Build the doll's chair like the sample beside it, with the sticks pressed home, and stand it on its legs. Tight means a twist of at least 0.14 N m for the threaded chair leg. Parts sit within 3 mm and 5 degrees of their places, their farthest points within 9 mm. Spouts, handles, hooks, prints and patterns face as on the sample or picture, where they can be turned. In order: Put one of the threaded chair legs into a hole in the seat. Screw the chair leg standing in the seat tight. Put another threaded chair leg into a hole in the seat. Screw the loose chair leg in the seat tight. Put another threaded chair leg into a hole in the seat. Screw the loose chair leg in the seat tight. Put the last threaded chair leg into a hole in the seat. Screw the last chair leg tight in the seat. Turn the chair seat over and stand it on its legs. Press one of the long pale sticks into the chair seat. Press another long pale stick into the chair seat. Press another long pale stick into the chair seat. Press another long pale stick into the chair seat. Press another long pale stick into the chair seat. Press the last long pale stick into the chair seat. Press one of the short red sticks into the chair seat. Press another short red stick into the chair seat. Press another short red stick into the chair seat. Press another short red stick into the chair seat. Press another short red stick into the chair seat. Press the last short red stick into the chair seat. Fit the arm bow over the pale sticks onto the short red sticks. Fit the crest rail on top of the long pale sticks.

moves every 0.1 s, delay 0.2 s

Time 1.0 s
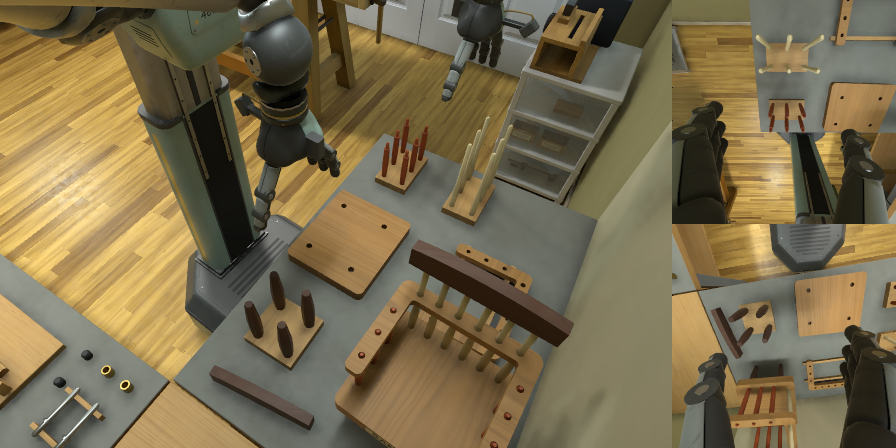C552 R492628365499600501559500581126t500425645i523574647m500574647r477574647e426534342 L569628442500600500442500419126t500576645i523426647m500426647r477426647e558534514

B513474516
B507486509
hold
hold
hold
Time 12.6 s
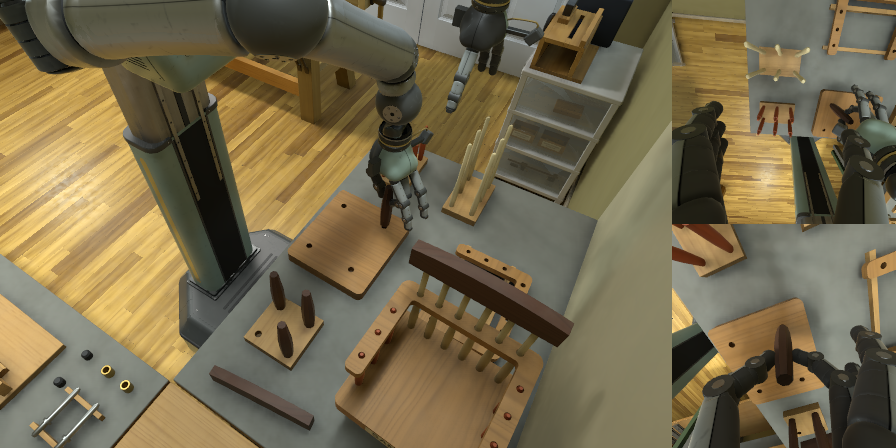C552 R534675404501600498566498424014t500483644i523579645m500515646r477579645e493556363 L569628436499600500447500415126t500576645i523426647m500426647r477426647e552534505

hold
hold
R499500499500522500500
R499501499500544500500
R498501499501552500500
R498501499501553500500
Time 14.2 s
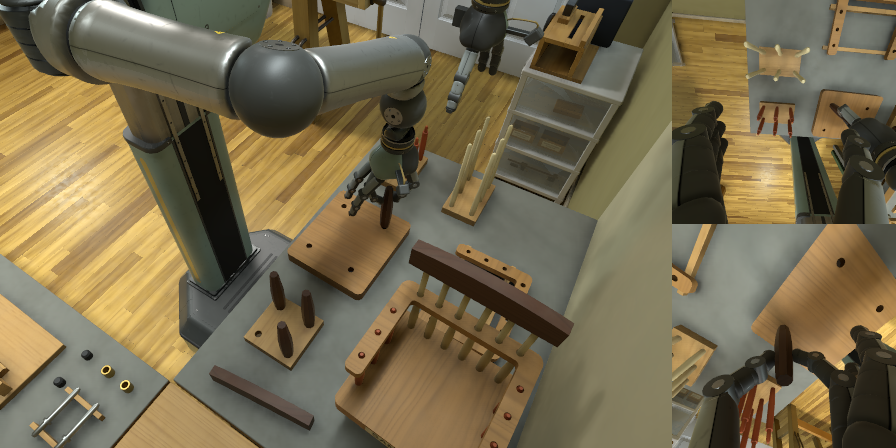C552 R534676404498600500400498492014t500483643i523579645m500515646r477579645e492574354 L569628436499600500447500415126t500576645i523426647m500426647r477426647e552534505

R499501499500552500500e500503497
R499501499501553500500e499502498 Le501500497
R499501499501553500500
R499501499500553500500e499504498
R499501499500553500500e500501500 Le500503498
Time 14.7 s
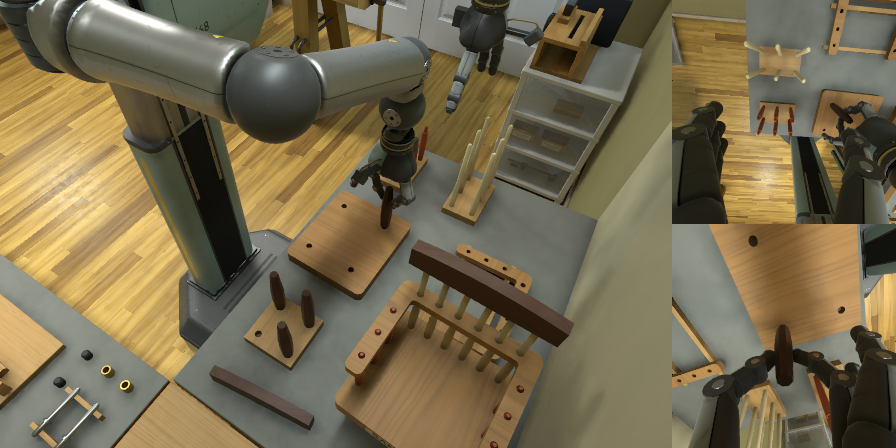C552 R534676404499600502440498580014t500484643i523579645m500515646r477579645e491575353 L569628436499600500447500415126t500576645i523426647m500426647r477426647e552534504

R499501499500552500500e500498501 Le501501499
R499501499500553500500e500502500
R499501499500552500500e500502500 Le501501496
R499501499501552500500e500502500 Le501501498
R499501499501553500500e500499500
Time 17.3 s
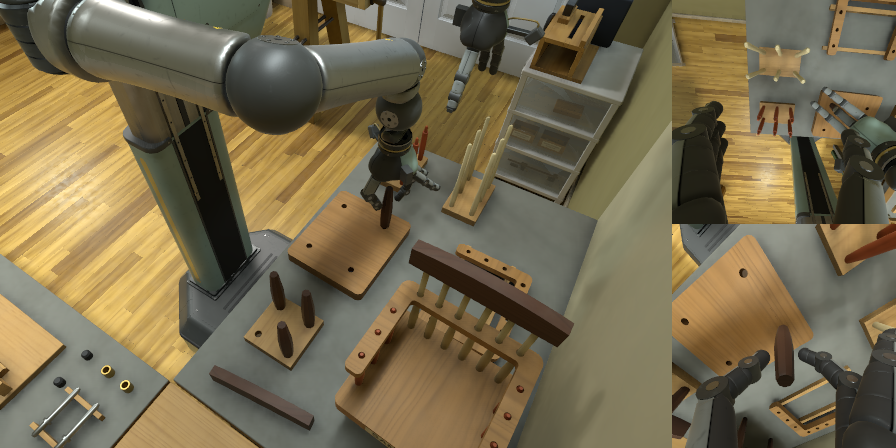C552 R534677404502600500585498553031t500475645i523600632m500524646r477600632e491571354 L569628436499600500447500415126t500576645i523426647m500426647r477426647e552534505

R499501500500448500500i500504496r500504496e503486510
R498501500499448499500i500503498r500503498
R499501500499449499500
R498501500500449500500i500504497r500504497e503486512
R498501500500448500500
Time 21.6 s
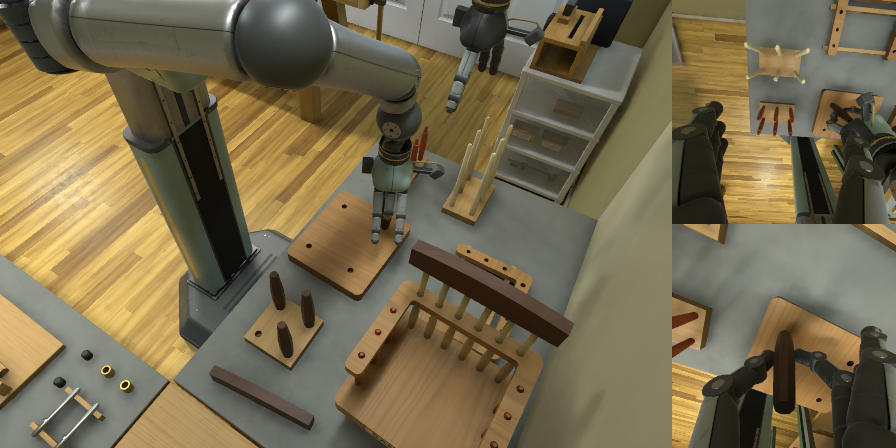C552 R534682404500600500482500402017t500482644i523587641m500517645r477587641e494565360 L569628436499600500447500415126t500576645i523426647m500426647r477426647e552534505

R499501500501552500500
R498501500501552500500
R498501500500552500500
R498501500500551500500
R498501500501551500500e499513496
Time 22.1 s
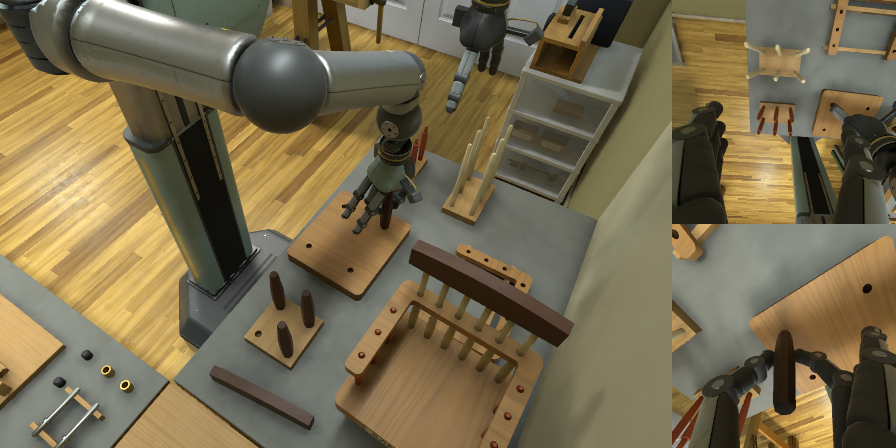C552 R534682404500600500408500461017t500482644i523587641m500517645r477587641e492575355 L569628436499600500447500415126t500576645i523426647m500426647r477426647e552535505

R498501500501551500500
R498501500500551500500
R498501500500552500500e501506501
R499501500500551500500e500501501
R499501500500551500500e501499502
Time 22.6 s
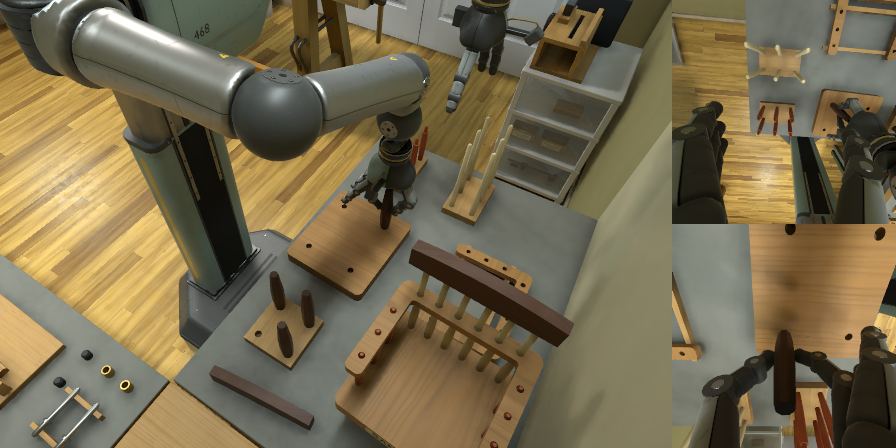C552 R534682404500600500416500554017t500482644i523587641m500517645r477587641e491582353 L569628436499600500447500415126t500576645i523426647m500426647r477426647e552535505

R498501500501552500500e501503500
R498501500501552500500e501501500
R499501499500551500500
R499501500500551500500e500500501
R498501500500552500500e500499501
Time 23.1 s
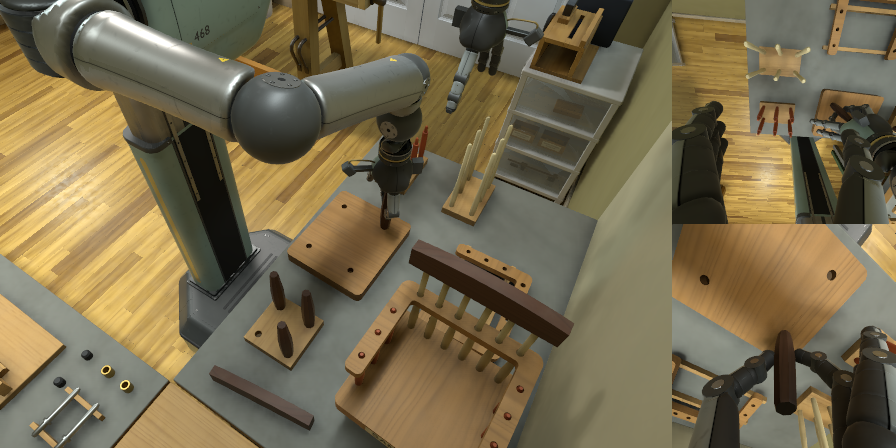C552 R534682404500600500499500600017t500482644i523587641m500517645r477587641e491582353 L569628436499600500447500415126t500576645i523426647m500426647r477426647e552535505

R499501500500552500500e500498501
R499501499500551500500e501502501
R498501499500551500500e500501500
R499501499500552500500e501501501
R499501499500551500500
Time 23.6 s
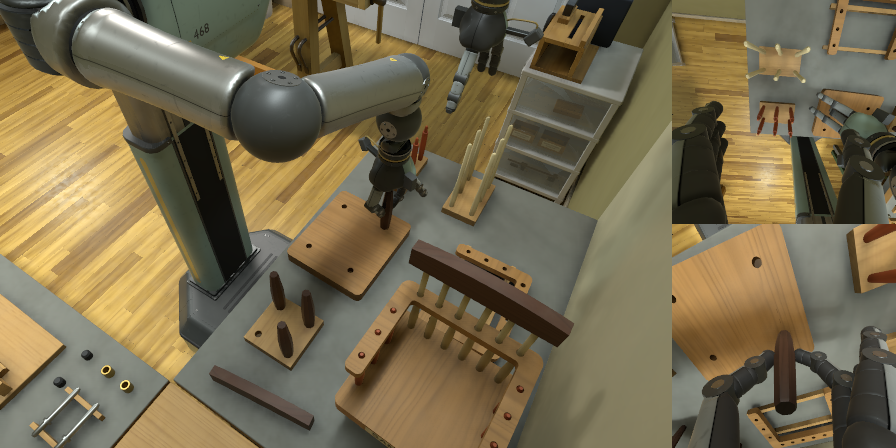C552 R534682404500600500576500565017t500482644i523587641m500517645r477587641e491582353 L569628436499600500447500415126t500576645i523426647m500426647r477426647e552535505

R498501499500541500500t500516493m500474489
R498500499501519500500t500501500m500499500
Rt500499500m500500501
R499500499500500500500m500500499
Rt500500499m500500499
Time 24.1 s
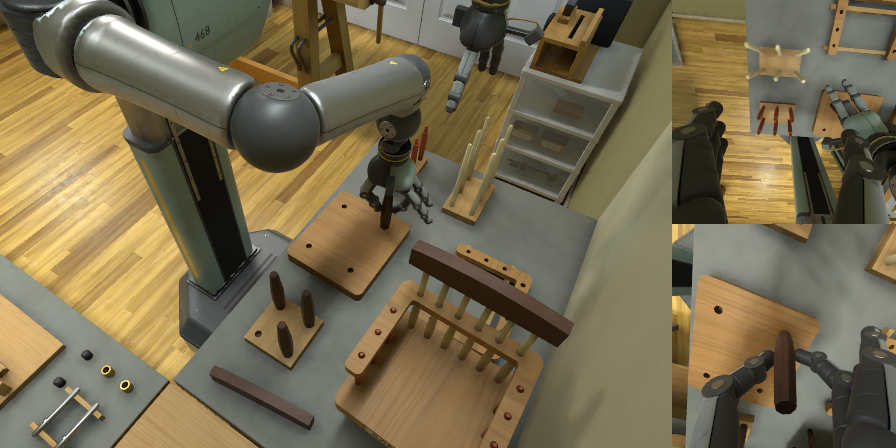C552 R534682404500600500599500485019t500481644i523587641m500518646r477587641e490585352 L569628436499600500447500415126t500576645i523426647m500426647r477426647e552535505

Rt500499499
Rt500497500m500502500
Rt500497500m500503500
R498499500500496500500m500502500
R498499500500478500500t500498500i500506496r500506496e502492503
R499499500500459499500t500498501i500508494m500501501r500508494
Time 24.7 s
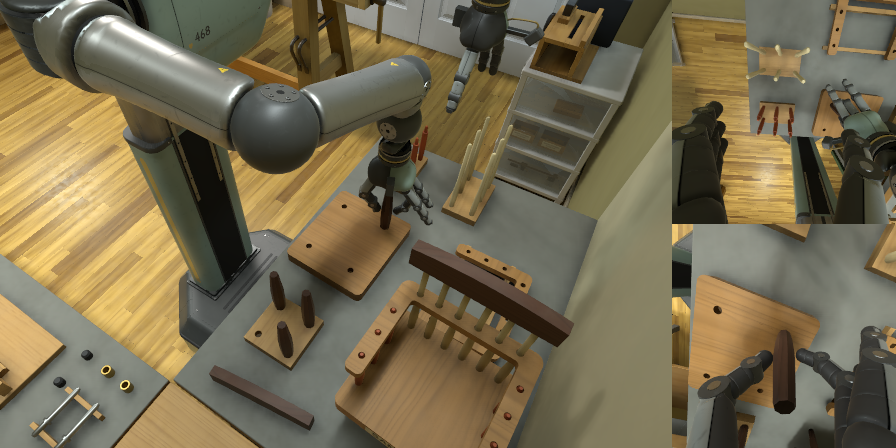C552 R534683404500600500599500485026t500478644i523587641m500522646r477587641e490585352 L569628436499600500447500415126t500576645i523426647m500426647r477426647e552535505

R499499500500450499500t500498501
R498499500500449500500i500504497r500504497e504486505
R500498499499448500500i500505496r500505496
R499499500499448499500t500499500i500511491r500511491
R498499500500449500500i500509493r500509493e503485506
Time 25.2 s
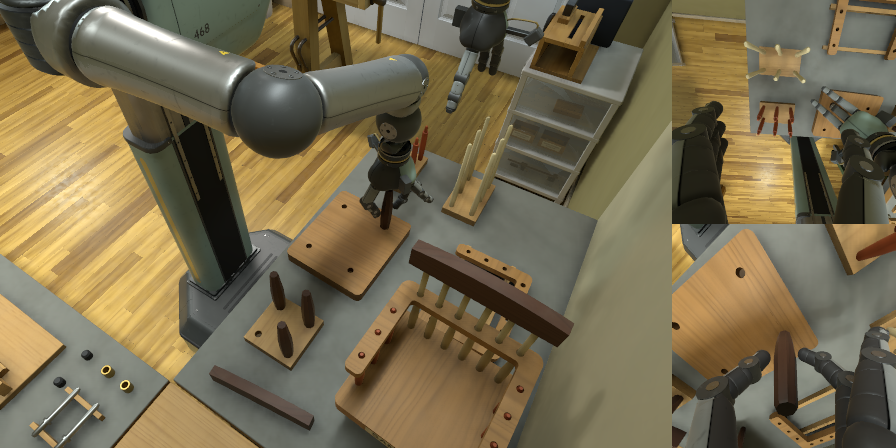C552 R534682404500600500585500553030t500475645i523592638m500524647r477592638e491579353 L569628436499600500447500415126t500576645i523426647m500426647r477426647e552535505

R499499499500449500500
R499499500500449500500
R499499501500448499500e503483509
R499498500500448499500
R499499500500448500500
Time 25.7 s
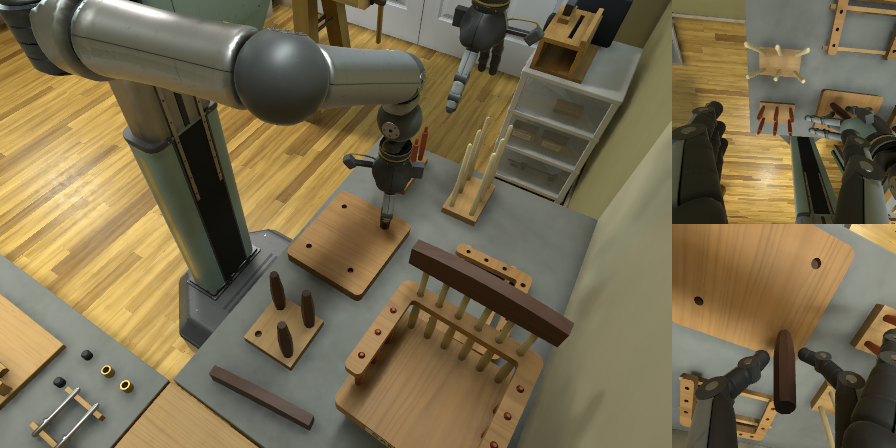C552 R534682404499600500503500600031t500474645i523602630m500524647r477602630e493571357 L569628436499600500447500415126t500576645i523426647m500426647r477426647e552535505

R498499500500448500500
R499499500500448499500e503484514
R499499500500448499500e502491509
R498499500500449500500e501498503
R498499500500449500500e500500500
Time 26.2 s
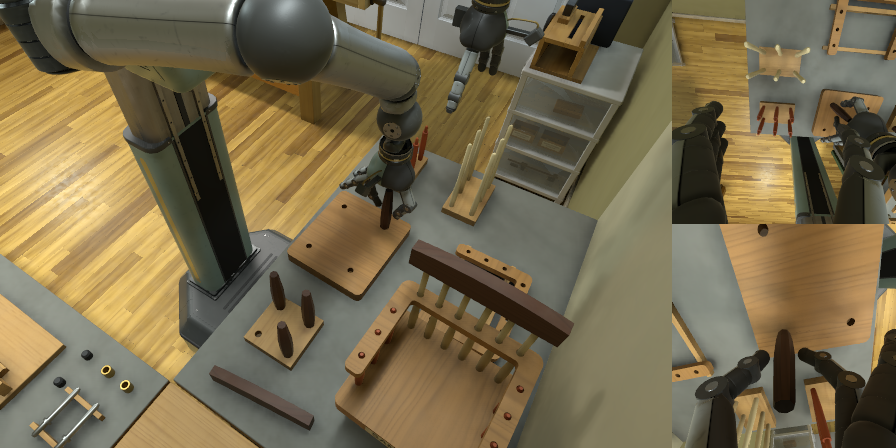C552 R534682404500600500425500566031t500474645i523602629m500524647r477602629e494562363 L569628436499600500447500415126t500576645i523426647m500426647r477426647e552535505

R499499500500449499500e500502499
R499499500500448499500e500500500
R498499500500448499500e500502499
R498499500499449499500e500502499
R498499500499449500500e501501502
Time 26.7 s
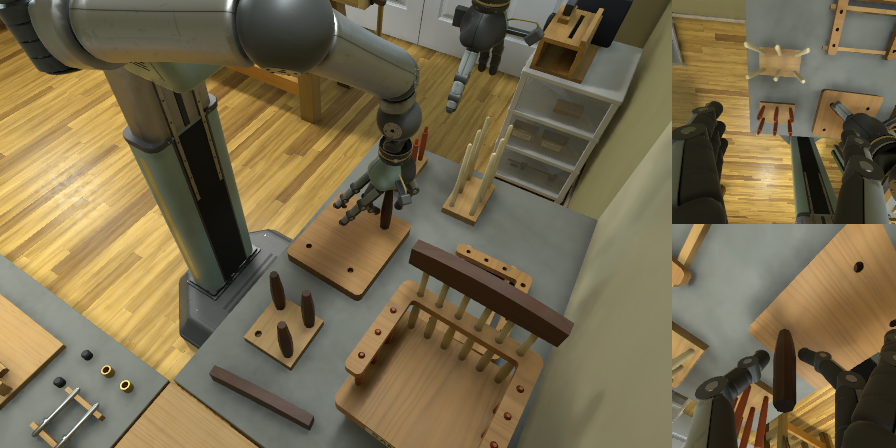C552 R534682404500600500407500464031t500474645i523602629m500524647r477602629e494561364 L569628436499600500447500415126t500576645i523426647m500426647r477426647e552535505

R498499500500449500500e500502499
R499499499500448500500e500500500
R499499499500448499500e500500500
R499499500500448499500e500500500
R498499500500449500500e501500502
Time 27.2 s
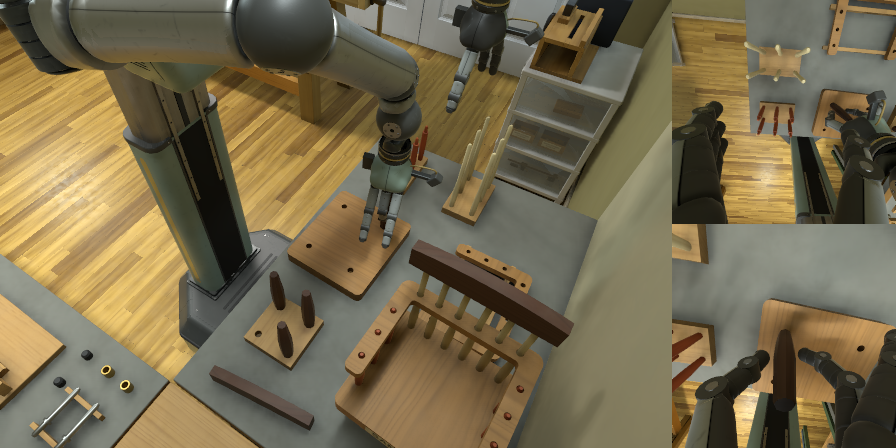C552 R534682404500600500468500405031t500474645i523602629m500524647r477602629e494561364 L569628436499600500447500415126t500576645i523426647m500426647r477426647e552535505

R498499500499452500500t500502500m500498500
R499499500500470499500t500505500m500495500
Rt500508500m500491500
R498500499500499500500t500507500m500495500
Rm500500499
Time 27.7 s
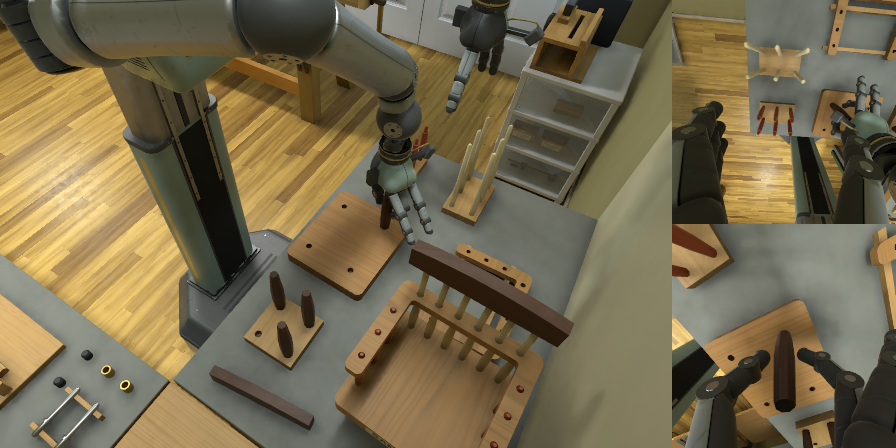C552 R534682404500600500558500419028t500476645i523602629m500522647r477602629e494558365 L569628436499600500447500415126t500576645i523426647m500426647r477426647e552535505

Rt500506498m500489496
Rt500518492i500495504m500470486r500496504
R499500499500504500500t500529485i500494505m500456473r500494505
R499500500500522500500t500532482i500494505m500454468r500494505
R498500500500541500500i500494505m500454469r500494505
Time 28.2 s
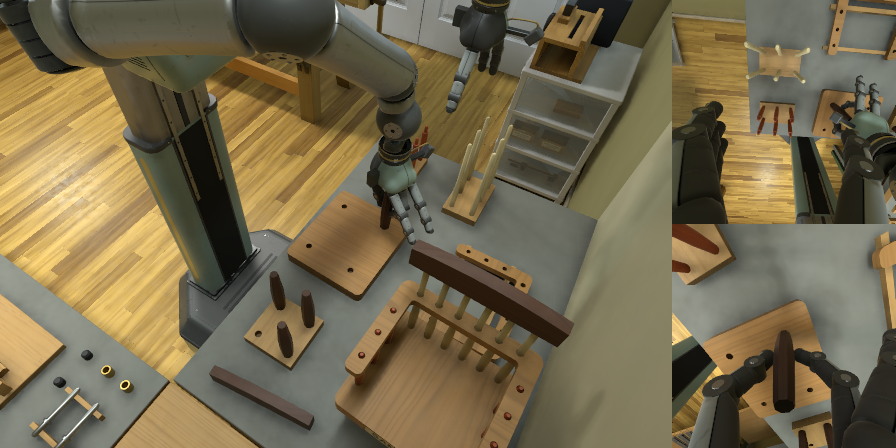C552 R534682404500600500559500419019t500481645i523601630m500518646r477602630e494558366 L569628436499600500447500415126t500576645i523426647m500426647r477426647e552535505

R498500499501550500500i500494505r500494505
R498500499501551500500i500493505r500493505
R498500499500551500500i500494504
R498500499500552500500
R498500499500553500500i500496502r500497502
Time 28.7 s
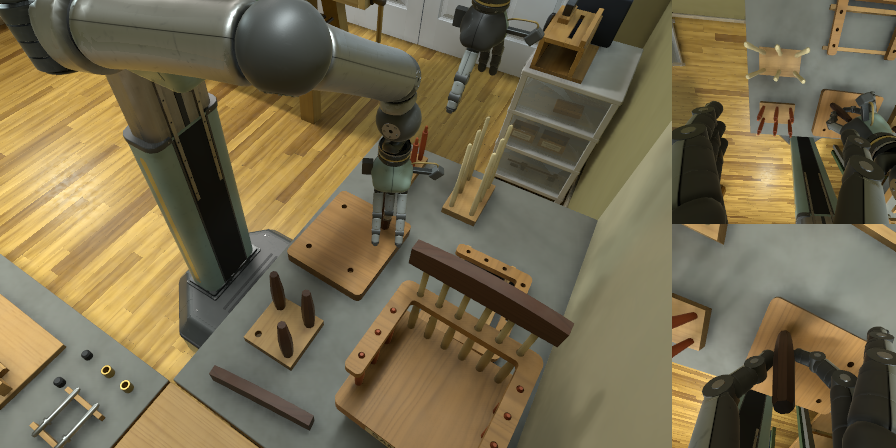C552 R534682404500600500483500402017t500482644i523591639m500517646r477591639e494565360 L569628436499600500447500415126t500576645i523426647m500426647r477426647e552535505

R498501499501552501500i500496502r500496502
R498501499501552500500i500496502
R498500500500552500500i500495502r500497501e499514495
R498500500500551500500i500495502r500496502
R498501500500552500500i500495502r500495502
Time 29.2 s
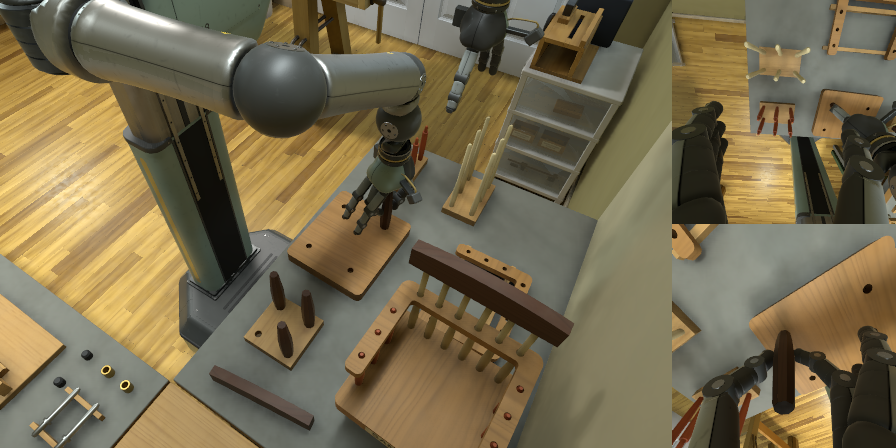C552 R534682404500600500412500452017t500482644i523585642m500517646r477585642e492575355 L569628436499600500447500415126t500576645i523426647m500426647r477426647e552535505

R498501500501552500500
R498500500501552500500i500498501r500496502
R498501500500551500500e499503500
R498501500500552500500
R498501500500552500500e502498502
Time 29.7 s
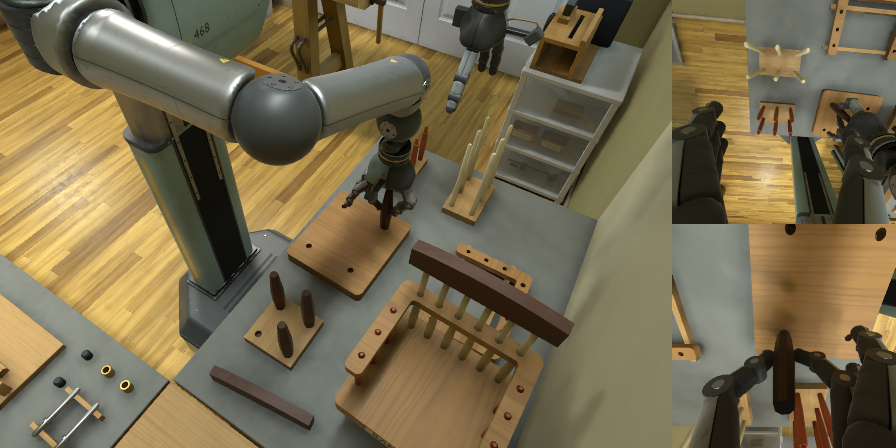C552 R534683404500600500411500546017t500482644i523579644m500517646r477580644e491583353 L569628436499600500447500415126t500576645i523426647m500426647r477426647e552534505

R498501500500551500500
R498500500500551500500e500500501
R498501500501552500500e501501501
R498501500501552500500e500500500
R498500500500551500500e501502501
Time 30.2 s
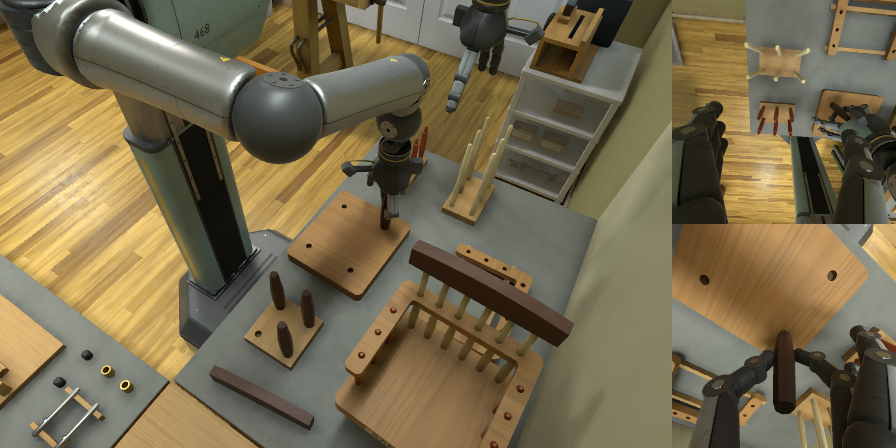C552 R534683404500600500499500600017t500482644i523578645m500517646r477578645e491583353 L569628435499600500447500415126t500576645i523426647m500426647r477426647e552535505

R499501500500552500500e500502501
R499500500500552500500e500500501
R499501500500552500500e500501501
R499501500500552500500e502501502
R499501499501552500500
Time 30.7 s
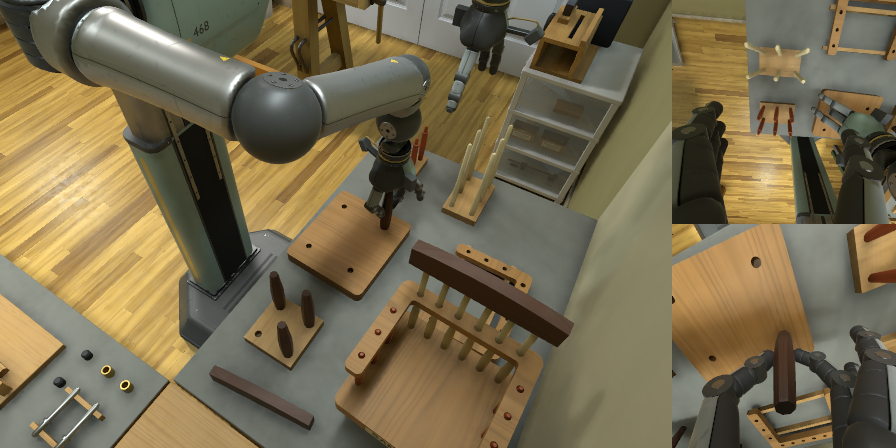C552 R534683404500600500582500557017t500482644i523578645m500517646r477578645e491583353 L569628436499600500447500415126t500576645i523426647m500426647r477426647e553534505

R499500499501547500500t500524488m500463479e498511498
R499500499500530501500t500509497m500486495
R499500499500511500500t500499500m500499500
R498499500m500501500
hold
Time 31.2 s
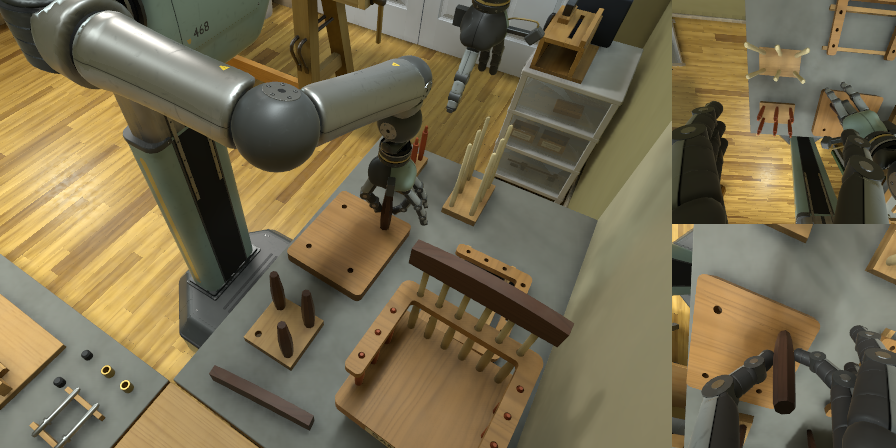C552 R534683404500600500599500486018t500482644i523578645m500517646r477578645e490585352 L569628435499600500447500415126t500576645i523426647m500426647r477426647e553534505

R499499500500499500500t500499500
Rt500497500m500501500
Rt500494500i500508496m500504500r500508496
Rt500494500i500516491m500505500r500514492
R498499500500492500500t500497500i500516490m500503500r500514492
R498499500500471500500i500515490r500513491
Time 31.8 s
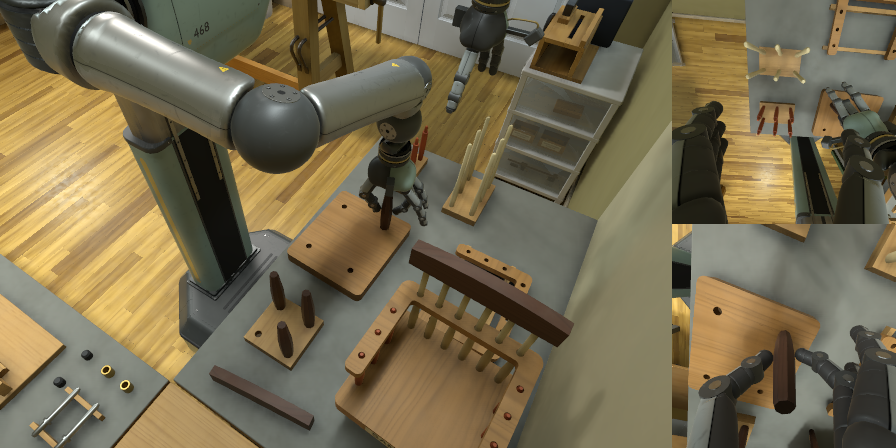C552 R534683404500600500599500484025t500478644i523580644m500521647r477580644e490586352 L569628436499600500447500415126t500576645i523426647m500426647r477426647e553534505

R499499500500455499500r500511491e503486503
R499499500500450499500i500506495r500509493
R499498500500448500500i500503497
R499498500500448500500
R499499500500448499500i500504496e503484506
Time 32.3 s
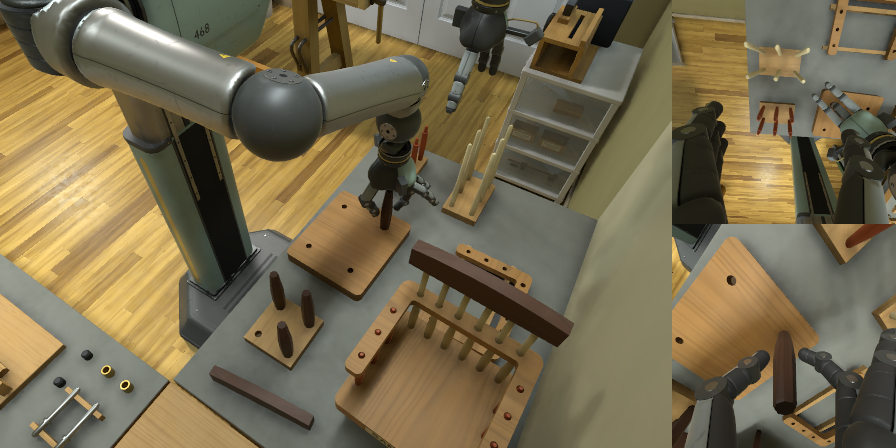C552 R534683404500600500595500531031t500475644i523600631m500524647r477598633e491581353 L569628436499600500447500415126t500576645i523426647m500426647r477426647e552535505

R498500499500448499500i500504496 Le500500497
R498499499499449500500
R499498500499449499500
R499500500500448499500
R499499500500449500500
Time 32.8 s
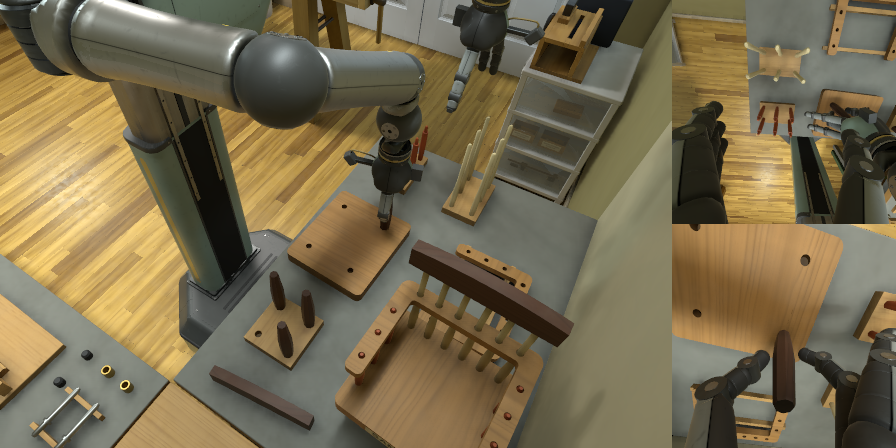C552 R534683404500600500526500596031t500475644i523599632m500524647r477602629e493572357 L569628436499600500447500415126t500576645i523426647m500426647r477426647e552534505

R498499500500449500500e503484511
R498499500500448500500
R499499500500448499500
R499499500500448499500e501492506
R498499499500448500500e501496504
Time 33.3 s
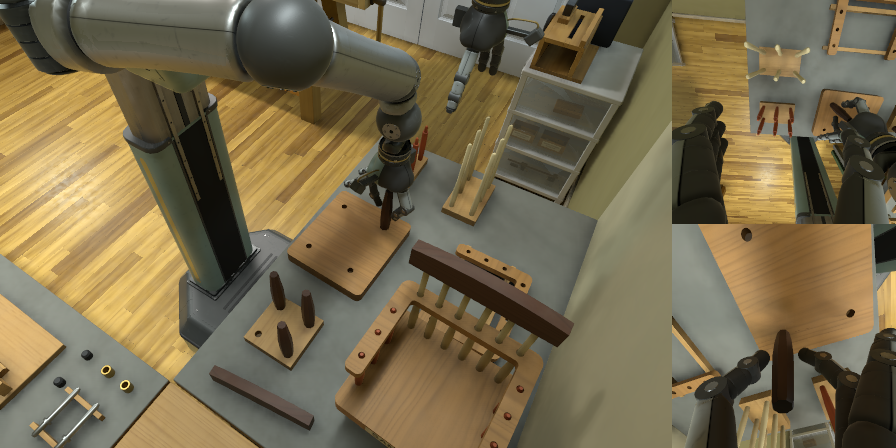C552 R534683404500600500428500569031t500475644i523599632m500524647r477602629e494564362 L569628436499600500447500415126t500576645i523426647m500426647r477426647e552534505

R498499499500449500500e501501502
R499499500500449499500e500504498
R499499500500449499500e500502499
R499499500500448499500e500501500
R498499500499448499500e500502499
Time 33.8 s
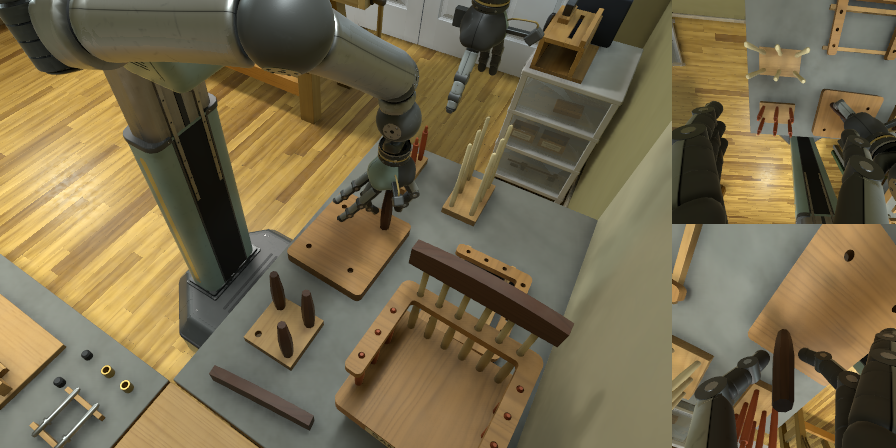C552 R534683404500600500401500488031t500475644i523599632m500524647r477602629e494561363 L569628436499600500447500415126t500576645i523426647m500426647r477426647e552534505

R498499500499448499500e501500502
R499499500500448500500e501502501
R499499499500448500500e500500500
R498500499500449500500e500500500
R498499500500448500500e500503499
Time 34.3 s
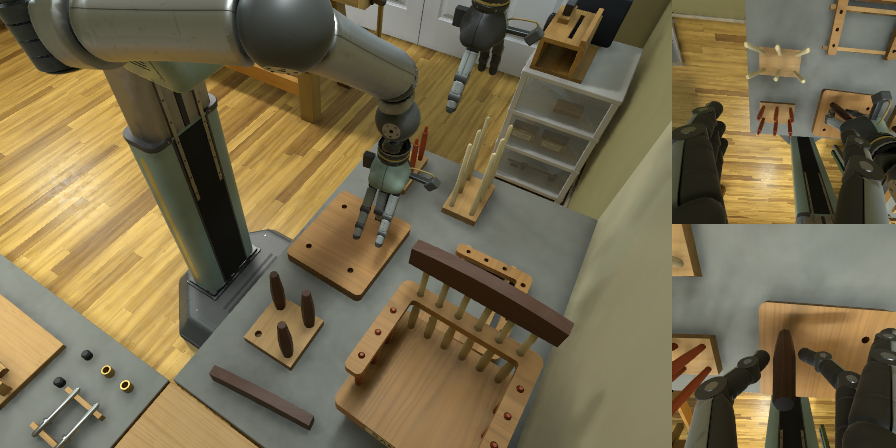C552 R534682404500600500456500410031t500475644i523599632m500524647r477602629e494561364 L569628436499600500447500415126t500576645i523426647m500426647r477426647e552534505

R499499500500448499500
R499499500500456499500t500502500i500504497m500497500
R499499500499477500500t500505500m500494500
R499500500500494500500t500509500m500491500
Rt500510500m500495500
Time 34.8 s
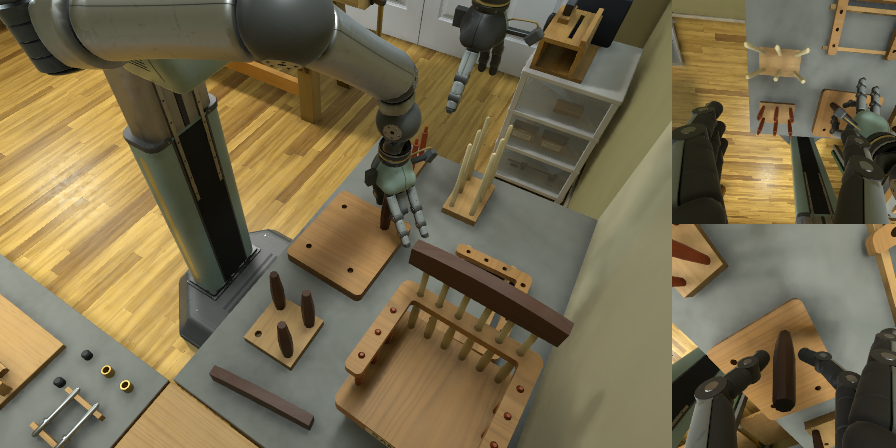C552 R534683404500600500554500416031t500475644i523600632m500523647r477602629e494559365 L569628435499600500447500415126t500576645i523426647m500426647r477426647e552534505

R498500499t500501500m500496499
Rt500510495i500497502m500479490r500498502
Rt500522488i500494505m500462478r500495504
R498500500500508500500t500530483i500494505m500455469r500492506
R498499499500528500500i500494505m500456471r500494505
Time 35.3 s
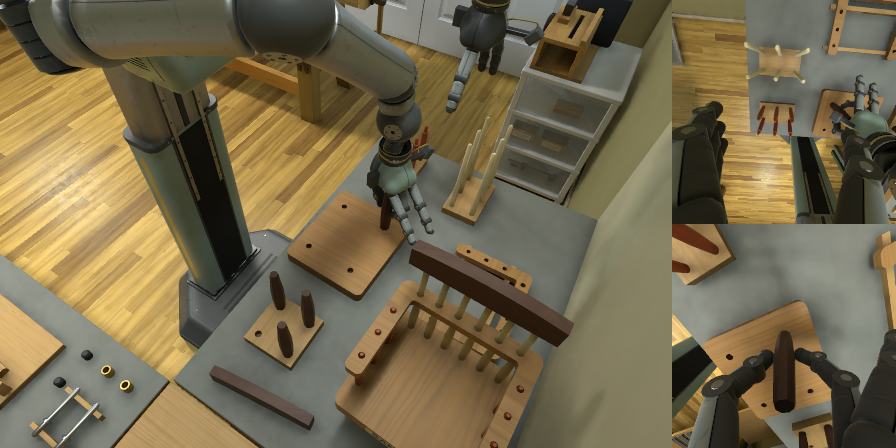C552 R534683404500600500559500419020t500480645i523602630m500518647r477602630e494559366 L569628436499600500447500415126t500576645i523426647m500426647r477426647e552534505

R498499499500545500500t500530484i500494505m500455470r500494505
R498499499500552500500i500493505r500493505
R498500499500552500500i500493504r500495504
R498500499501551500500
R498500499501552500500i500494504r500497502
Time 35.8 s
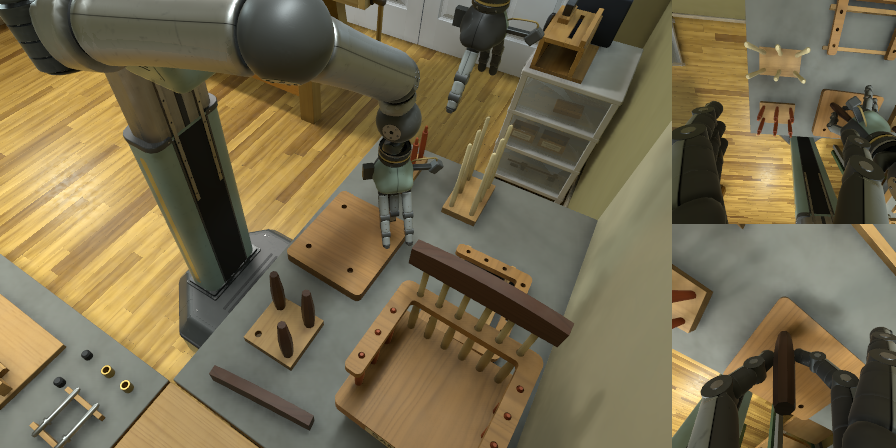C552 R534683404500600500515500401017t500482644i523594637m500517646r477594637e494564361 L569628436499600500447500415126t500576645i523426647m500426647r477426647e552534505

R497500499500553501500i500493504r500498501
R497500499500551501500
R497500499501551500500i500497501r500498501
R497500499500552500500i500497501r500497502
R497500499500552500500
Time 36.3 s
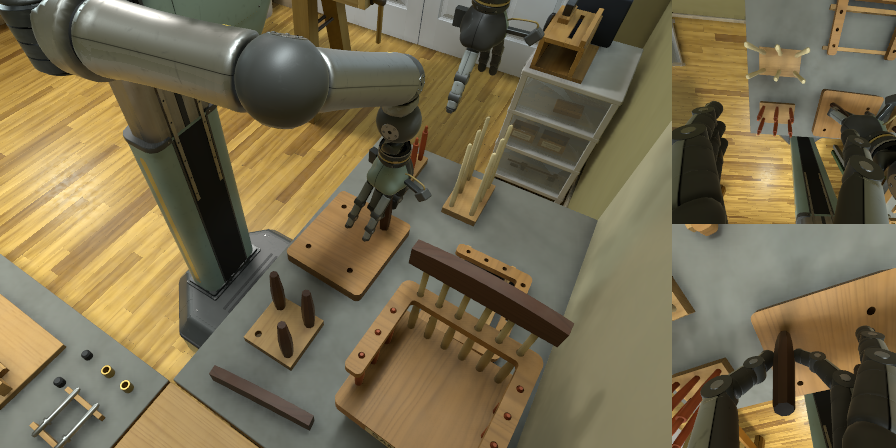C552 R534683403500600500426500433017t500482644i523583643m500517646r477588641e492574356 L569628436499600500447500415126t500576645i523426647m500426647r477426647e552534505

R498500500500551500500i500497501r500497501
R498500500500551500500r500499500e497513497
R498500500500552500500e499510499
R498500500500552500500r500497502e501503501
R498500500501552500500e499501499
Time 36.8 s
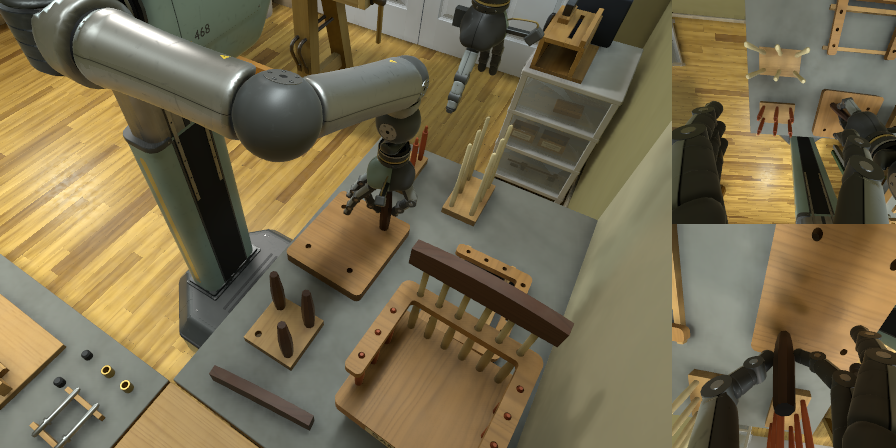C552 R534683403500600500403500524017t500482644i523579645m500517646r477584643e491582353 L569628436499600500447500415126t500576645i523426647m500426647r477426647e552534505

R498500500501551500500e500498500
R498501500500552500500r500499500
R498500500500552500500e502501502
R499500500500551500500
R499500500500551500500r500499500e501500502
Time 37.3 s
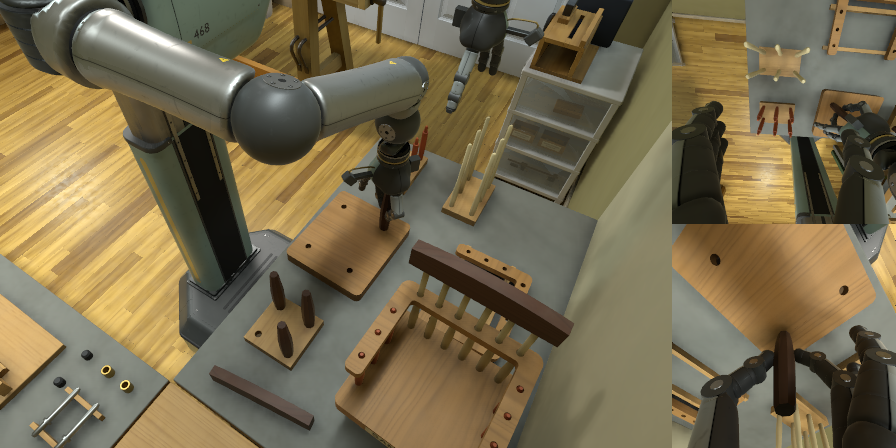C552 R534683403500600500475500597017t500482644i523578645m500517646r477581645e491584352 L569628436499600500447500415126t500576645i523426647m500426647r477426647e552534505

R499500500501552500500r500498501e500501500
R499501500500551500500e500497501
R499500500500552500500
R499500500500552500500e500504500
R499500499500552500500e501500501
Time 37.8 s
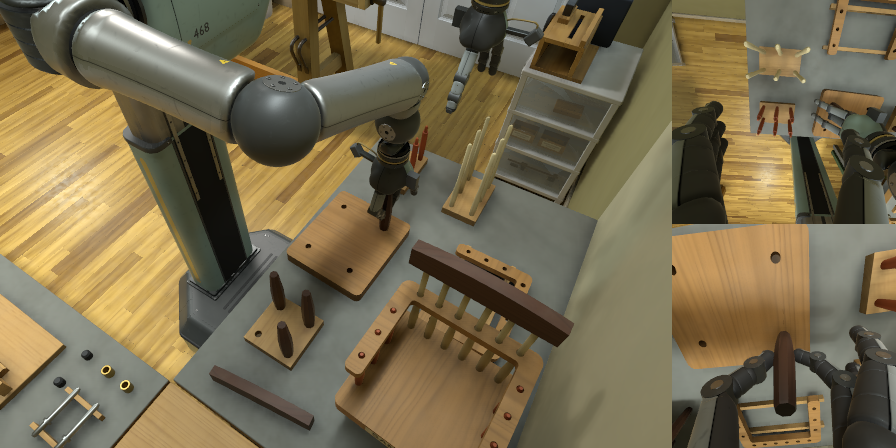C552 R534683404500600500566500575017t500482644i523578645m500517646r477579645e491583353 L569628436499600500447500415126t500576645i523426647m500426647r477426647e552534505

R499500499500552500500
R499500499501544500500t500519492m500470486r500499500
R499499499501523500500t500503499m500494499r500499500
Rt500499500m500500501r500501500
Rm500500499r500501500
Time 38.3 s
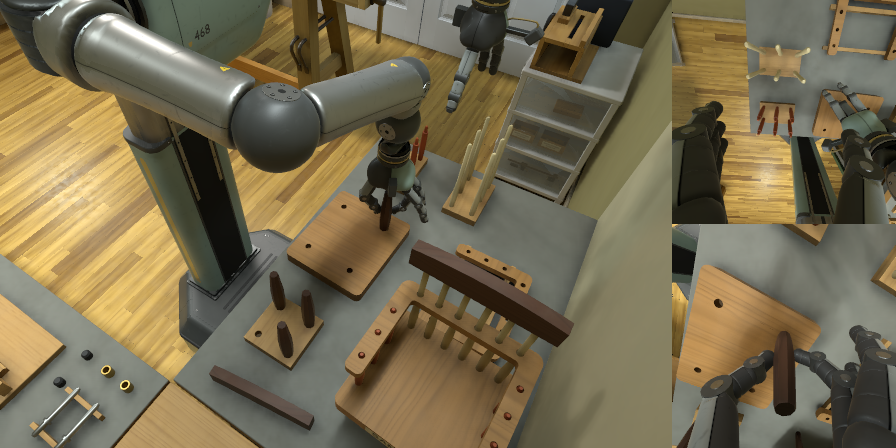C552 R534684404500600500600500497017t500482644i523578645m500517646r477579645e490586352 L569628436499600500447500415126t500576645i523426647m500426647r477426647e552534505

Rt500500499m500500499
Rm500500499
Rt500497500m500502500
R499499499500492500500m500502500
R499499500500472500500m500502500e503490504
R498498501500455499500i500508496m500502500r500508496
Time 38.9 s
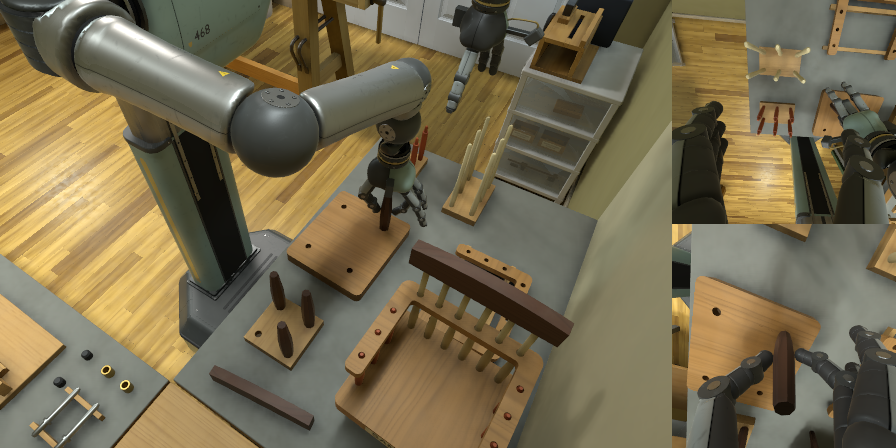C552 R534684404500600501599500485024t500479644i523578645m500520646r477579645e490587352 L569628436499600500447500415126t500576645i523426647m500426647r477426647e552534505

R498498500500449499500t500499501i500514493m500502500r500513492
R498499500500449500500t500498501i500514492r500517489e505485506
R499499500500448499500i500513491m500501500r500515489
R499499500500448499500i500512491r500511492
R499499499499448500500m500501500r500506495
